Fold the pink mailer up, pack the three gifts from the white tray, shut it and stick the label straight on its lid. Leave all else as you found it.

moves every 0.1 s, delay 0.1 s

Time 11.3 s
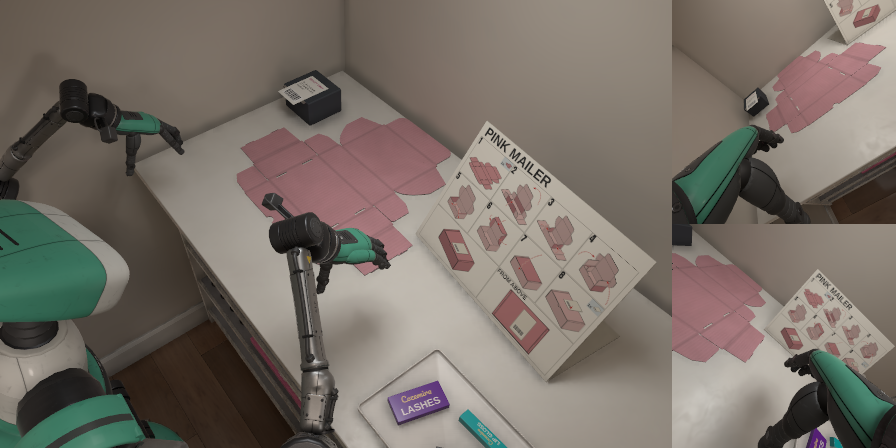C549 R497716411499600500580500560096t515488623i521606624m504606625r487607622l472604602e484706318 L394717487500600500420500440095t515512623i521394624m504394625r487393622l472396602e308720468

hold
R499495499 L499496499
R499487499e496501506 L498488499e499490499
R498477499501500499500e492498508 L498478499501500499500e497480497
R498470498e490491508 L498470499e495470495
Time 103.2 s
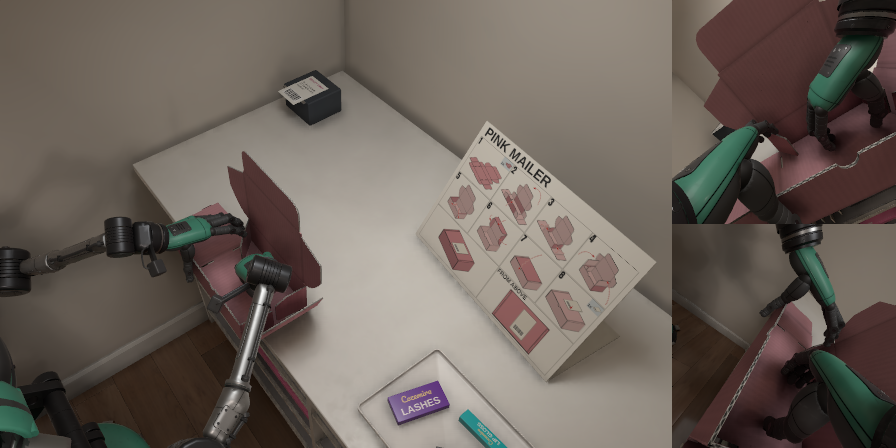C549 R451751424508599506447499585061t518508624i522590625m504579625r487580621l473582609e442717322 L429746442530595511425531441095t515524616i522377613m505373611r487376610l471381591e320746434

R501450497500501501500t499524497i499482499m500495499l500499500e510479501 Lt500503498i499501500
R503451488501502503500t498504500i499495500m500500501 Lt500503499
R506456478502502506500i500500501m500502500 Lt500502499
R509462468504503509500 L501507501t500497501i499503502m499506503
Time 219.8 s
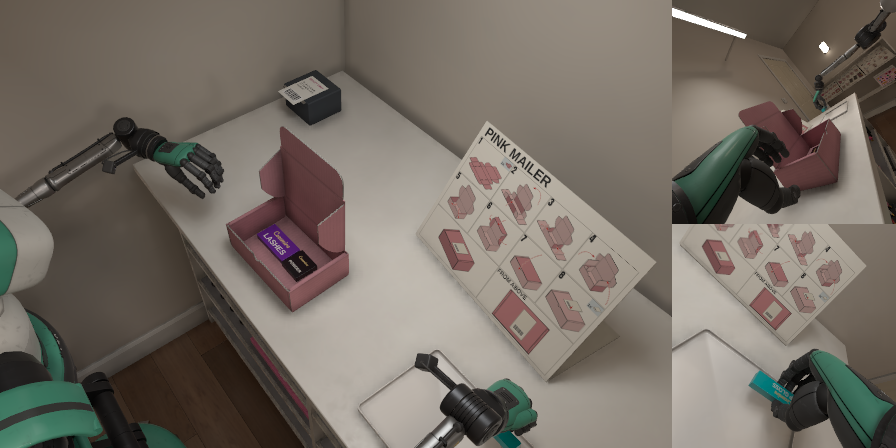C549 R557738350500600500579500562018t516531624i520563625m504564624r487563622l473561609e471691285 L421731477561572466437570535041t515481625i521425626m504425625r488424622l472422609e314726453

hold
hold
R493498505501499500500
R485498511501498500500
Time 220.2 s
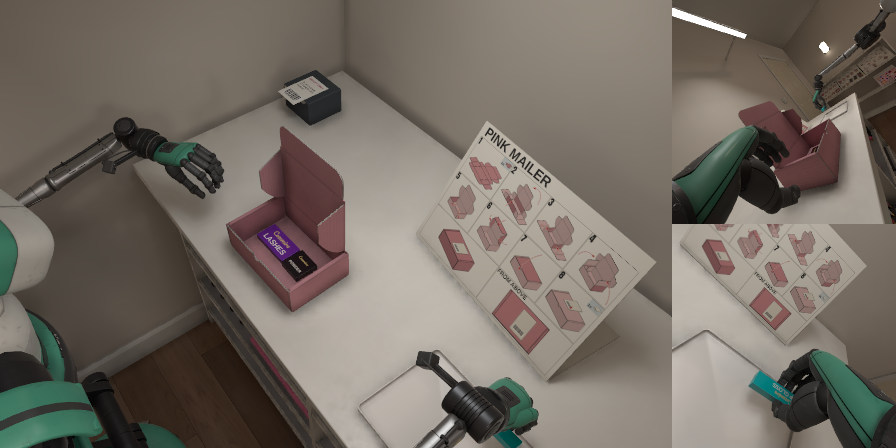C549 R557738350500600499579501562018t515531624i520563625m504564625r488564622l473561609e471691285 L421731477561572466437570535041t515481625i521425626m504425625r488424622l472422609e314726453

R473497519500496499500
R464496526500494500500
R456495532500493500500
R454495534500493500500
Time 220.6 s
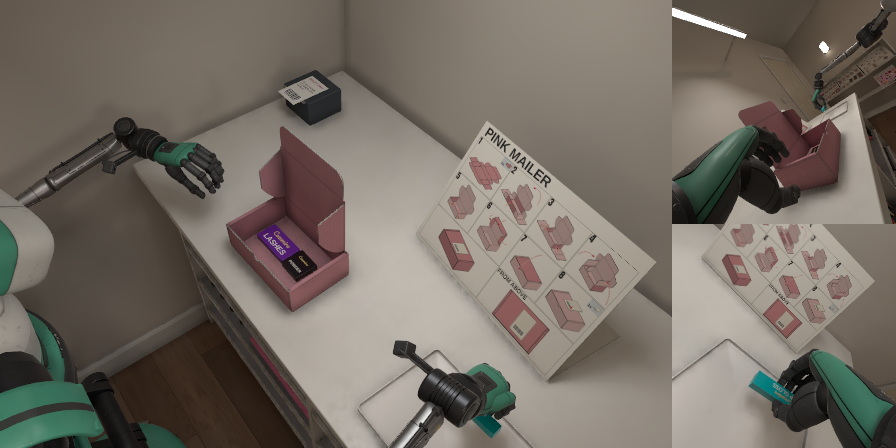C549 R545737359500600500575500567018t515531624i520563625m504564625r488564622l473561609e469691280 L421731477561572466437570535041t515481625i521425626m504425625r488424622l472422609e314726453

R453495534500493500500
R453494534500493501500e501497501
R453494535500492501500
R453494535500492500500
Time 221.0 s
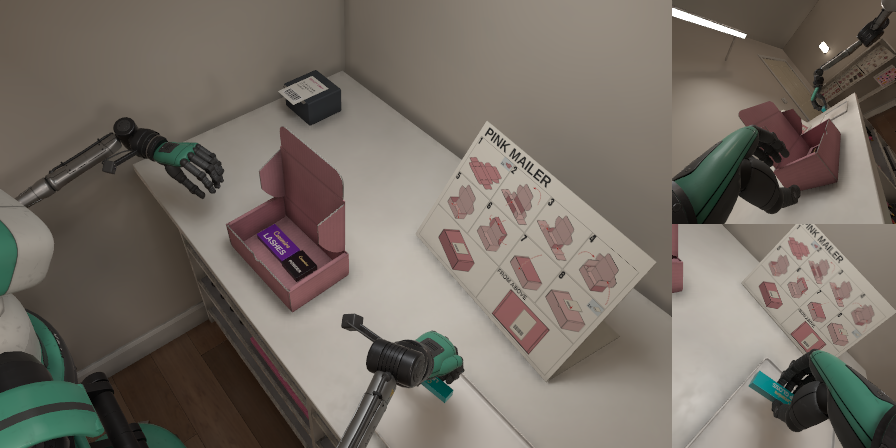C549 R528735372500600500569500573018t515531624i520563625m504564625r488564622l473561609e469691280 L421731477561572466437570535041t515481625i521425626m504425625r488424622l472422609e314726453

R453495535501493500500
R453495535501493501500
R454495534500492501500
R453495534500492500500e507500521
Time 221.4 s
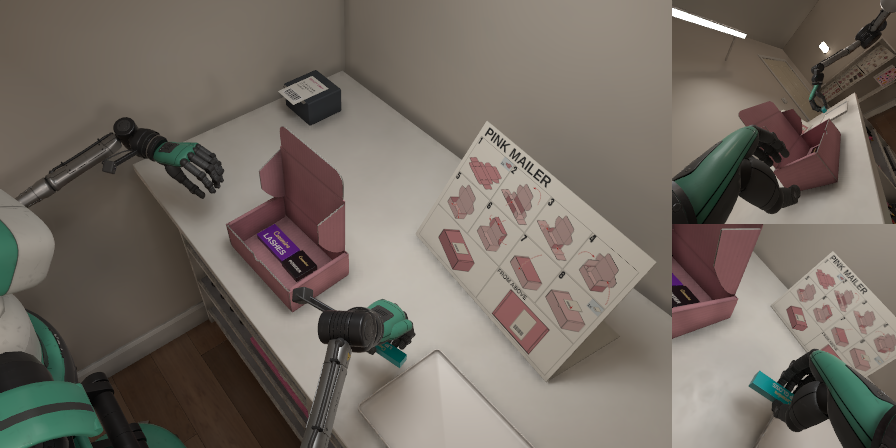C549 R508733386500600501561499580018t515531624i520563625m504564625r488564622l473561609e470691284 L421731477561572466437570535041t515481625i521425626m504425625r488424622l472422609e314726453

R453494535500493500500
R454494535500494500500
R455495537501497501500
R457497539501501501500
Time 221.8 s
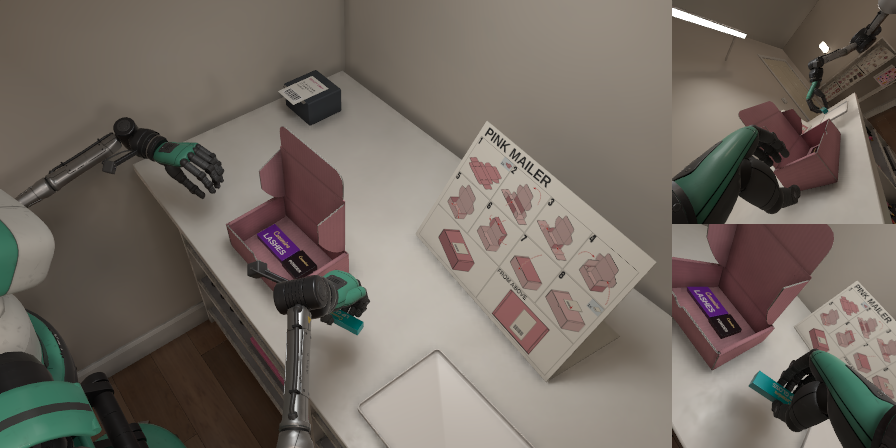C549 R489731400500600500552500585018t515531624i520563625m504564625r488564622l473561609e473692294 L421731477561572466437570535041t515481625i521425626m504425625r488424622l472422609e314726453

R459498541501505500500e504502546
R461498543500508500500e501500552
R463499545500509500500e497500555
R466499546500509500500
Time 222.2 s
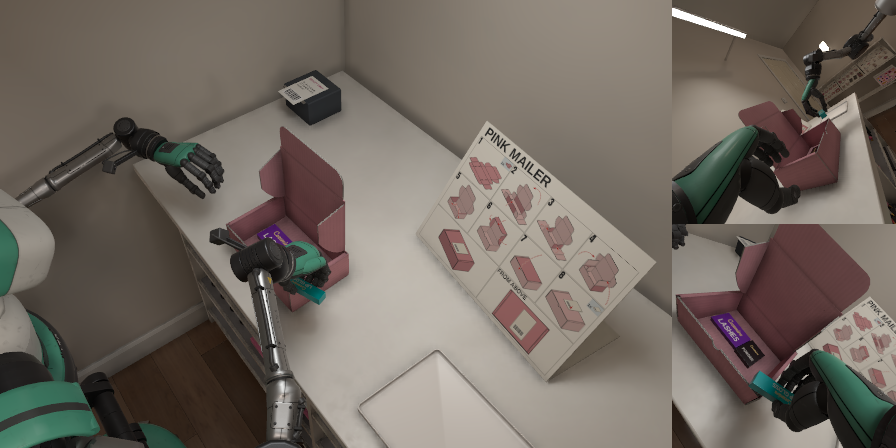C549 R470730419500600500558500581018t515531624i520563625m504564625r488564622l473561609e474693318 L421731477561572466437570535041t515481625i521425626m504425625r488424622l472422609e314726453

R470501549500509500500
R475501552501508500500
R478503553501508499500
R482505551501508499500e473496553
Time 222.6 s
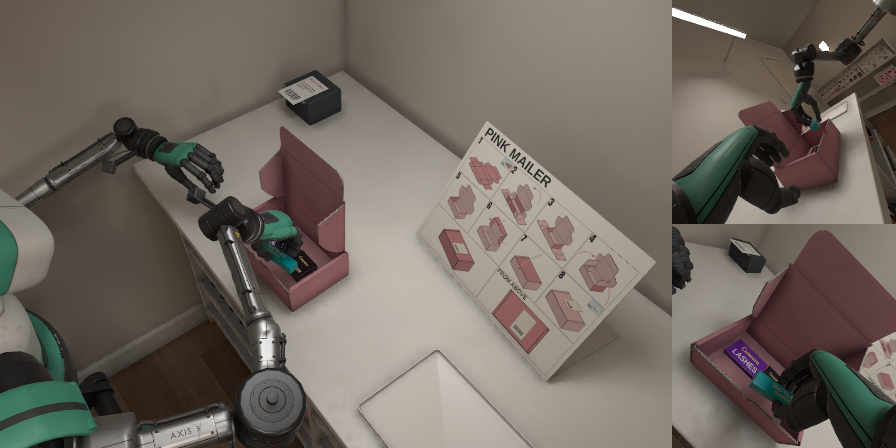C549 R459731437499600500567500575018t515531624i520563625m504564625r488564622l473561609e470694337 L421731477561572466437570535041t515481625i521425626m504425625r488424622l472422609e314726453

R491513546500507500500e473496544
R502521539500507500500e474502535
R510529527501507500500
R513534517501505499500
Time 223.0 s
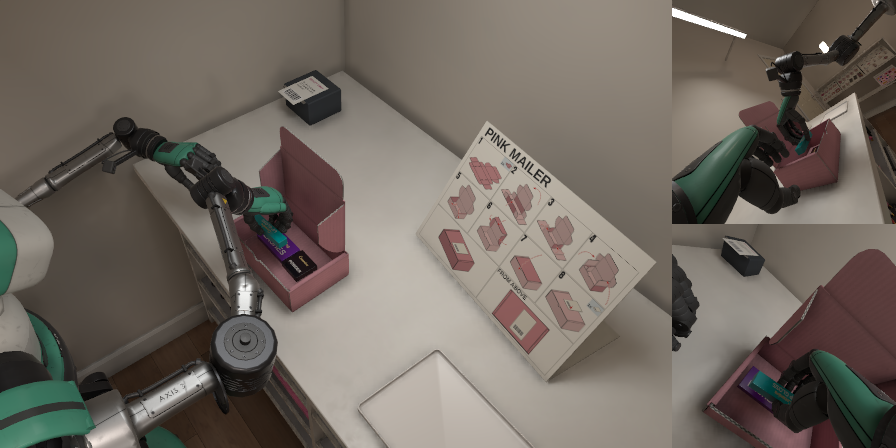C549 R456737458500600500575501566018t515531624i520563625m504564625r488564622l473561609e456694358 L421731477561572466437570535041t515481625i521425626m504425625r488424622l472422609e314726453

R511530507501503499500
R505521502t500508497i500494498r500499500
R502512500t500503500i500498500m500499500
R501506500t500499500i500501500m500501500r500501500l500501500
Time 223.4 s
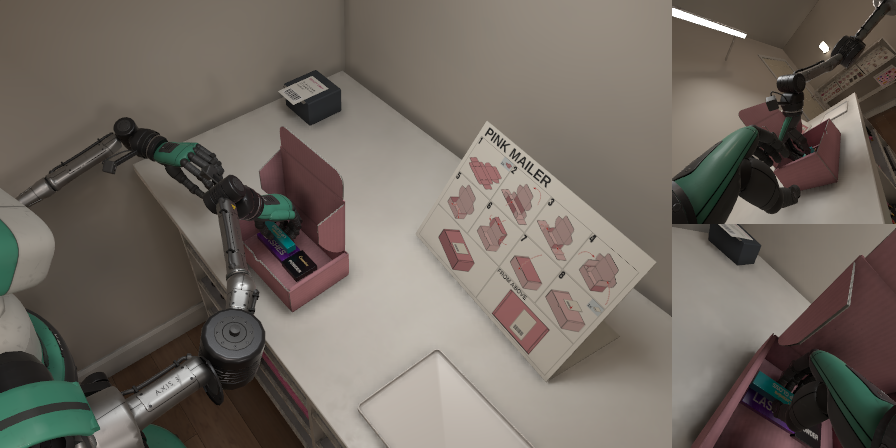C549 R459748461500600500578500563018t515531624i520563625m504564625r488564622l473561609e454698360 L421731477561572466437570535041t515481625i521425626m504425625r488424622l472422609e314726453

Rt500499500i500502500m500502500r500501500l500502500
Rt500499500i500502500m500503500r500502500l500503500
Rt500498500i500502500r500503500l500503500
Rm500501500
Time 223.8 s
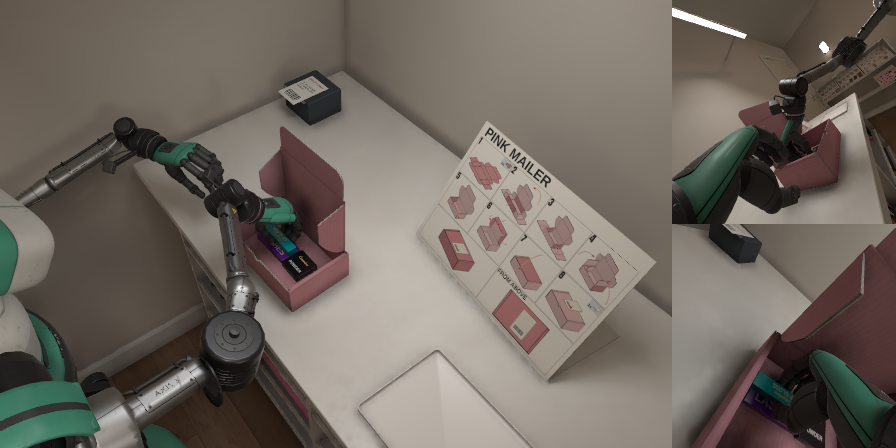C549 R459749461501600501578499563022t515529624i521566626m504567625r488565622l473564609e454699360 L421731477561572466437570535041t515481625i521425626m504425625r488424622l472422609e314726453

Ri500502500
Rt500498500i500503500m500501500r500503500l500507500
Rt500496500i500504500m500503500r500504500l500508500
hold
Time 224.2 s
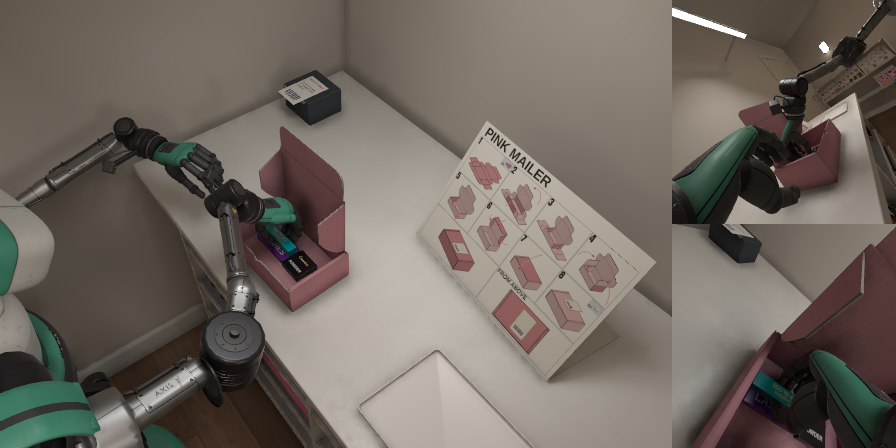C549 R459749461501600501578499563026t515527624i521568626m504568625r488569622l473568609e454699360 L421731477561572466437570535041t515481625i521425626m504425625r488424622l472422609e314726453

hold
hold
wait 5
R500495499
R500490498
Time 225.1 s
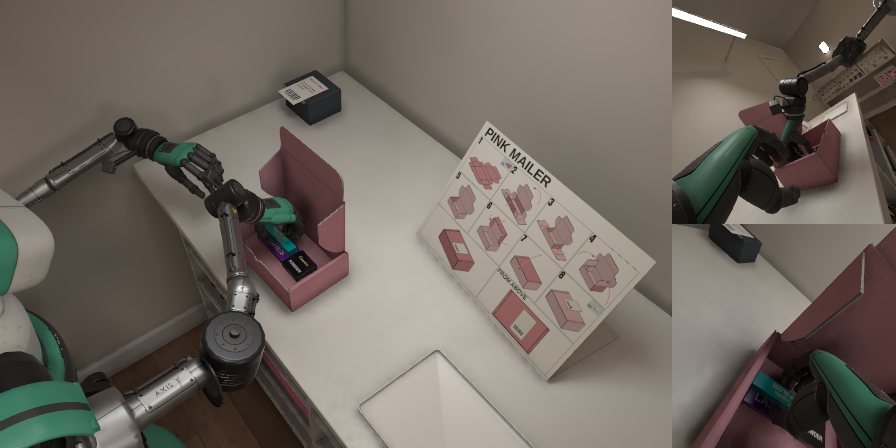C549 R459749461501600501578499563032t515524624i521571626m504570625r488571622l473573609e454699360 L421731477561572466437570535041t515481625i521425626m504425625r488424622l472422609e314726453

R497480495499499501500
R493473489499498501500
R486470480500496500500e516488485
R480472472500494500500t500498501i500501500m500502501r500501500l500502500e520490478
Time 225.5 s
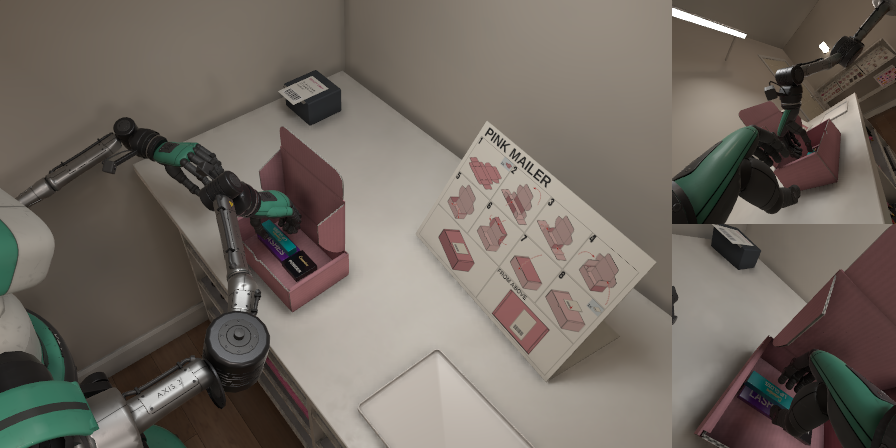C549 R456739457500600500576500565032t515524624i521571626m504570625r488571622l473573609e458695356 L421731477561572466437570535041t515481625i521425626m504425625r488424622l472422609e314726453

R479475467501492499500e521493474
R481478466504493498500t500497500i500502500m500503500r500502500l500503500e520497472
R487478471508495495500t500497500i500503500m500503500r500503499l500503500
R494478477511497494500t500499500i500501500m500501500r500501499l500501500
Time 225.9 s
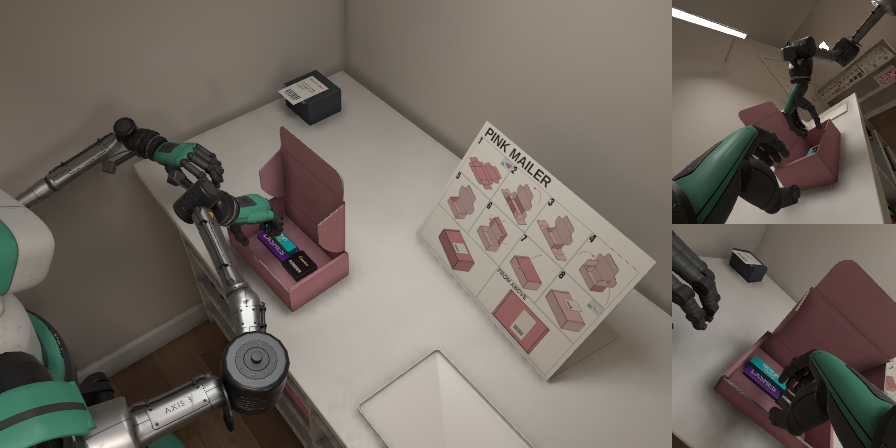C549 R449730445502600505570495572036t515521625i521572626m504573626r488573622l473575609e464693348 L421731477561572466437570535041t515481625i521425626m504425625r488424622l472422609e314726453

R500478482513498493500t500495500i500505500m500505500r500505500l500504500
R503478484515500492500t500498500i500502500m500502500r500502500l500501500
R503477484516500491500t500493500i500507500m500507500r500507500l500506500
R503478485516500491500t500499500i500501500m500501500r500501500l500501500
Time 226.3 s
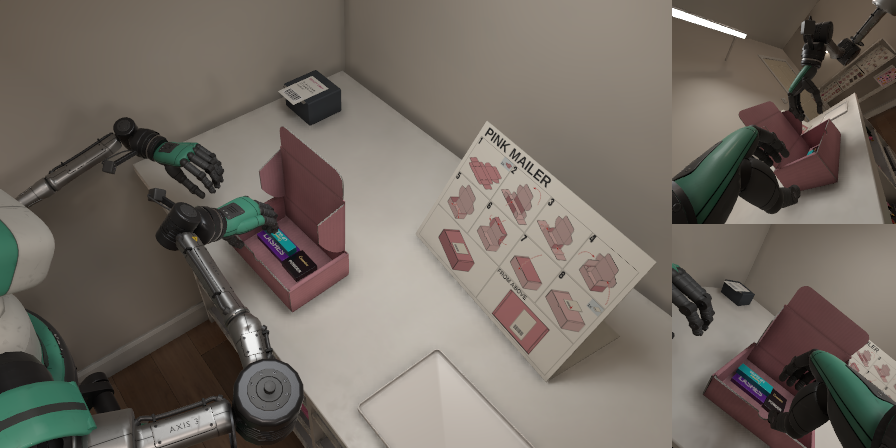C549 R450721439513596525567473569043t515518625i521576626m504576626r488577622l473578609e470693337 L421731477561572466437570535041t515481625i521425626m504425625r488424622l472422609e314726453

R503480486515500492500t501494500i500506500m500506500r500506500l500506500e507499477
R503482487514500493500t501499500i500501500m500501500r500501500l500501500e506499479
R502486490511500494500t500494500i500506500m500505500r500506500l500504500e504499484
R501491493507500496500l500504500
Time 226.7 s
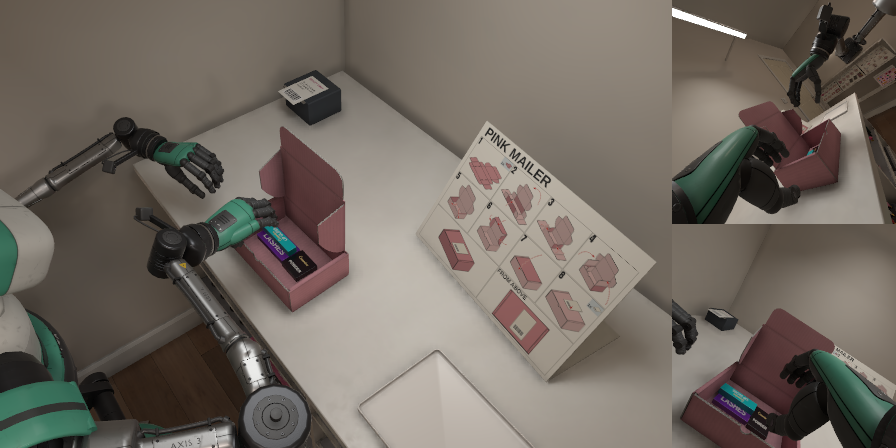C549 R451712433524586545562450561053t515513625i521581626m504581626r488581622l473583609e473693326 L421731477561572466437570535041t515481625i521425626m504425625r488424622l472422609e314726453

R501495497t500496500l500504500
hold
hold
hold
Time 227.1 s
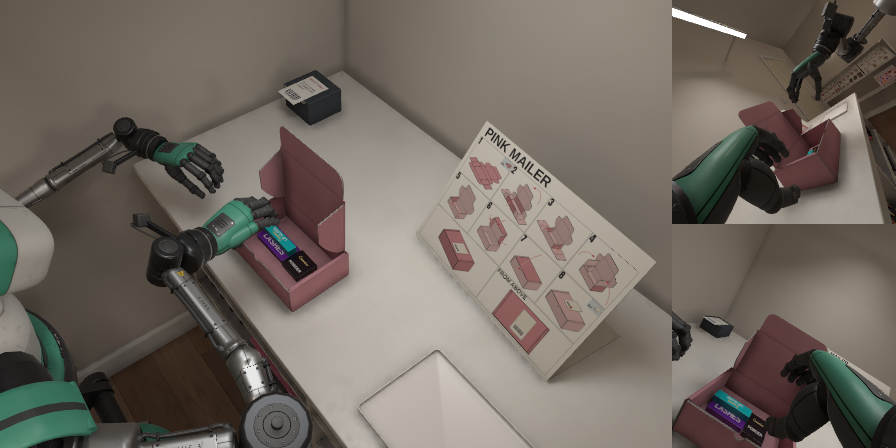C549 R452711433526584548561448560060t515509625i521584626m504584626r488585622l473587609e474693324 L421731477561572466437570535041t515481625i521425626m504425625r488424622l472422609e314726453

R502496503502502499500t500499500i500501500m500502500r500501500l500501500 L506501501500502500500
R504491507504503497500t500497500i500502500m500503500r500502500l500502500 L515504503499505499500t500502500i500498500m500499500r500498500l500499500
R509485513507505494500 L527510503499507498500
R512480517510507492500t500497500i500503500m500503500r500503500l500502500 L536515500499508498500m500498500l500499500
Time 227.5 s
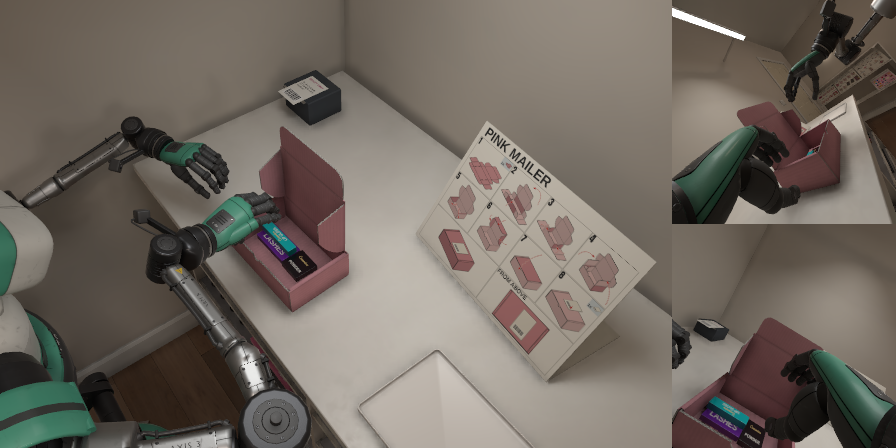C549 R453708435529582550561444556063t515508625i521586626m504586626r487586622l473589609e473693326 L425732477560571463440571537042t515482625i521424626m504424625r488423622l473421609e319726454

R514476520512509490500t500497500i500503500m500503500r500503500l500502499 L538517493499507499500t500501500l500499500
R516475521512509489500t500497500i500503500m500503500r500503500l500503499e494494522 L533517489500505499500
R518475522513509489500t500497500i500503500m500503500r500503500e493493521 L521517488
R519477523514508489500t500497500i500503500m500503500r500503500l499505498e493496519 L511515490
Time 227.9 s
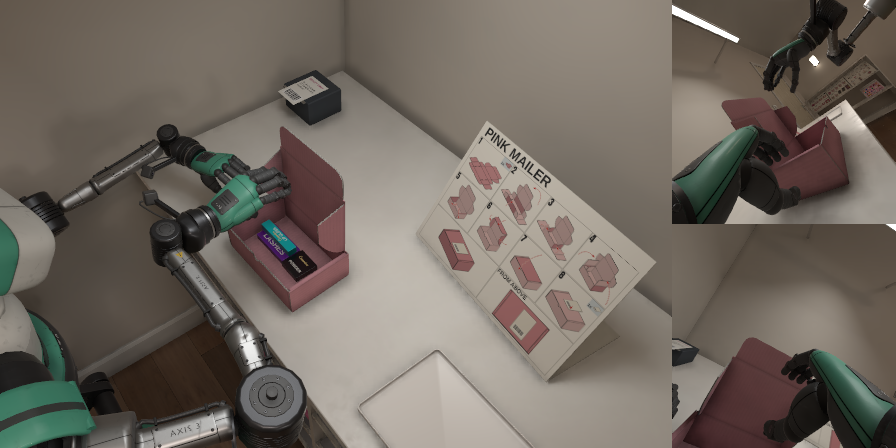C549 R461697445549565558557426536070t515504625i521589626m504590626r487590622l473591609e471691335 L440740473557569456445572542045t515483625i521423626m504422625r488422622l473420609e337729455

R520479523514507490500e493498518 L504513494
R520483521512506490500t500498500i500502500r500502500 L502512498
R517487516509505492500 L501510499
R512492511506503495500 Lm500504500
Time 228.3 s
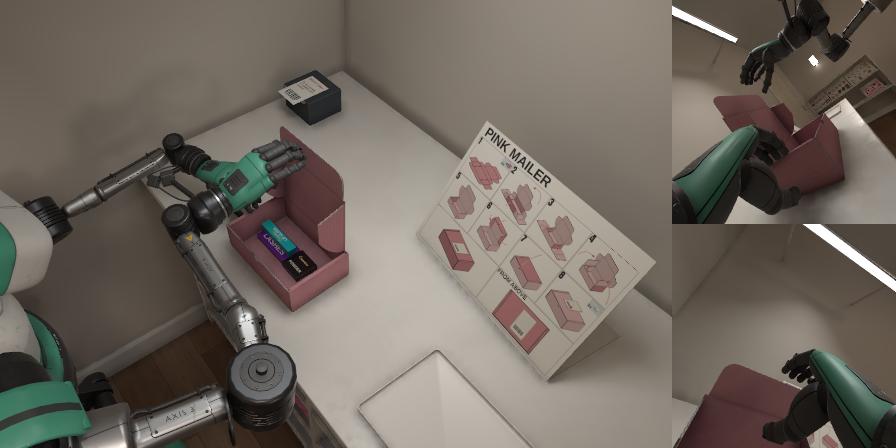C549 R468689453561549563549415519075t515502625i521592626m504592626r487592622l473591609e468690341 L441743472559569457446573542048t515483625i521420626m504419625r488422622l473420609e338730454

R507496506504501498500 L502508498500500502500
L502508498i499504500m500506501
hold
Li499505500m501507501
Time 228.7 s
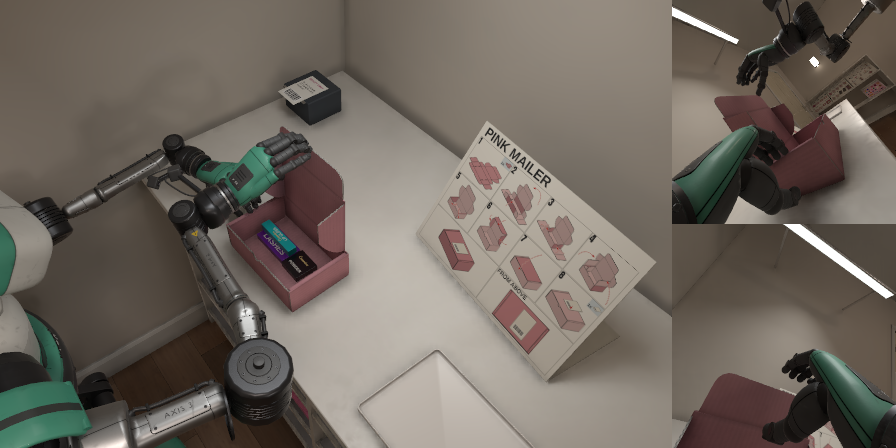C549 R471687455563544564547413514075t515501625i521592626m504592626r487593622l473590609e467691343 L441743472560568457446574541047t515483625i521421626m504420625r488422622l473420609e338731454

Lm501507500
Lm501508500
R502501501 Li500505499
R503501501 Li500505499m500509500
R503501501 Li500505499
R503501501
Li500505500m500509499
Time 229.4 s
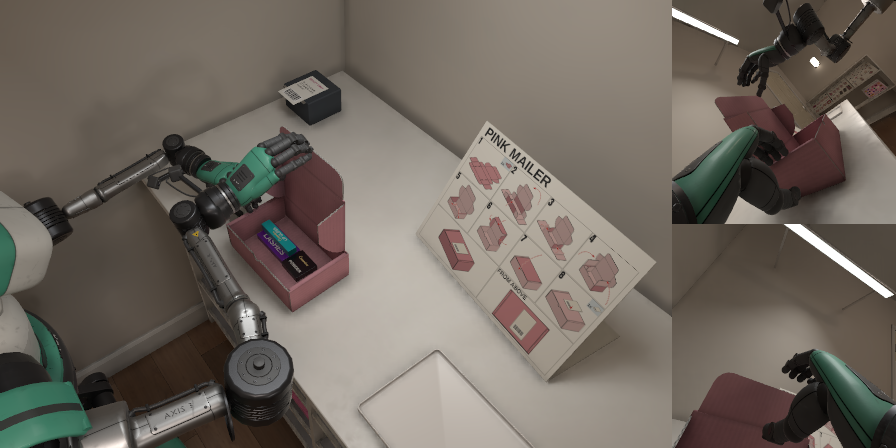C549 R471688455563544564547413514075t515501625i521592626m504592626r487593622l473590609e467691343 L442742472560568457446574541046t515483625i521422625m504421626r488422622l473420609e338731454

hold
R502501502i500501500r500499500l499503499 Lm500510499
R505504504t500505500i500498500m500499499 L501510499
R509507508500501499500t500502500m500499500r500498500l499502500 Lm501510499
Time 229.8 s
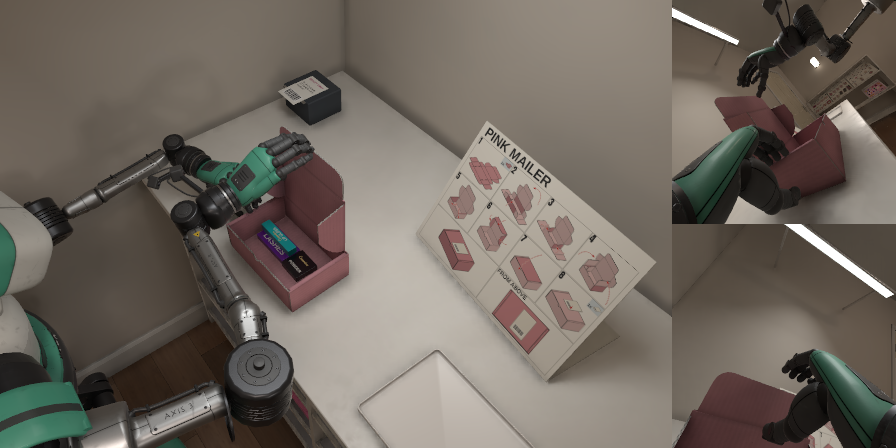C549 R472688455563544564547413514076t515501625i521593626m504592626r487592622l473591609e467691343 L442742472560568457446574541046t515483625i521423625m504421625r488422622l473420609e338731454

R514512513501501498500t500503500i500499500
R516515516t500499500i500501500l500499500e495503508
R515517515502500498500t500502500i500497500m500496500r500497500l500497501e495504508 Lm501511499
R511516511503501496500t500503500m500495500r500495500l500494501 Lm500511499
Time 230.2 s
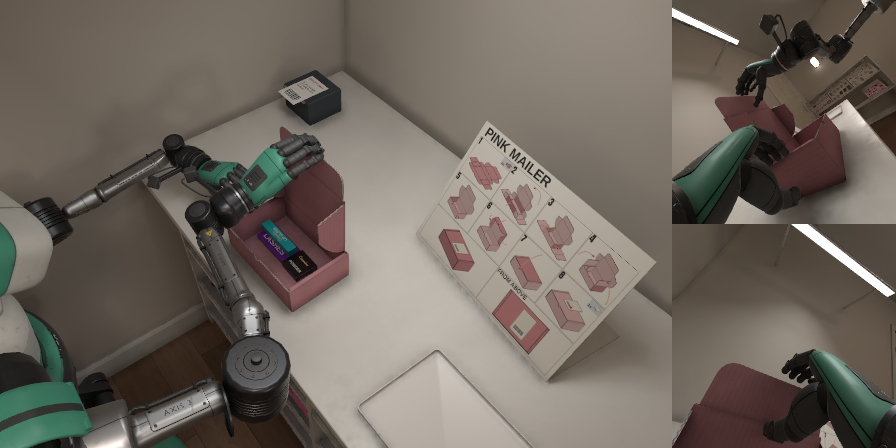C549 R477693460565542563545412513072t515504625i521591626m504591626r487591622l472592608e466693345 L442742472560568457446574541046t515483625i521423625m504421625r488422622l473420609e338731454

R505515506503501495500m500495500r500495500
R502512503504501496500t500506500i500494500m500495500r500495500l500498501 Lm500512499
R500512501504501496500t500503500i500491500m500495500r501500500
R499513501504502496500t500506500i500490500m500495500r500499500 Lm501512498
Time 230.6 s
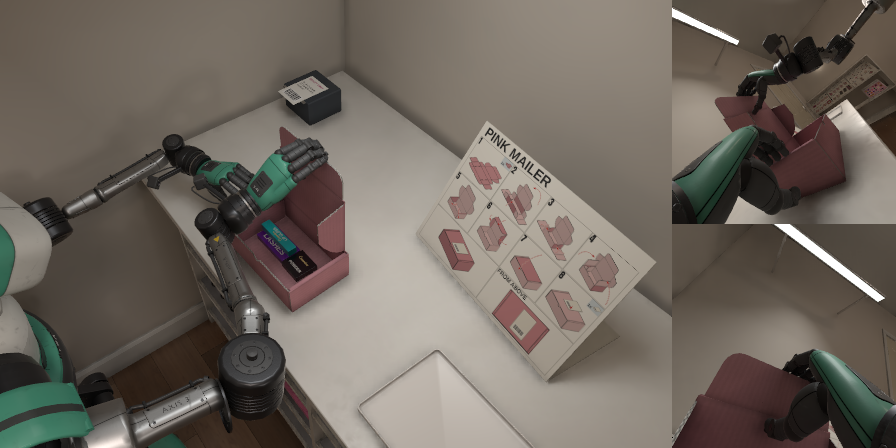C549 R479696462568534565539408507061t515509625i521585626m504584626r487588621l473595607e464695348 L442742472560568457446574541046t515483625i521423625m504421626r488422622l473420609e338731454

R499513501505502496500t500509500i500501500m500495500r500499500l499501499
R499514501505501496500t500510500m500495500r500499500
R499515501504501496500t500510500m500499500r500499500l499500500 Lm501512498
R499516502504501496500t500501499i500496500m500497499r500498501l499498501
